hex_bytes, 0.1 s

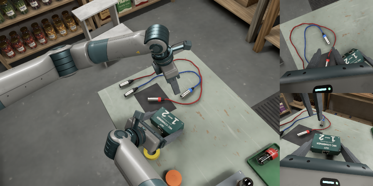R 13 744 390, 58 60 55, 69 0 -72, 110. L 53 694 526, 21 98 4, 27 -2 -96, 48. Camera 770, -10 81 58, 99 12 0

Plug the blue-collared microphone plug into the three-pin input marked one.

8008008008008008003948858258338427E7728A05
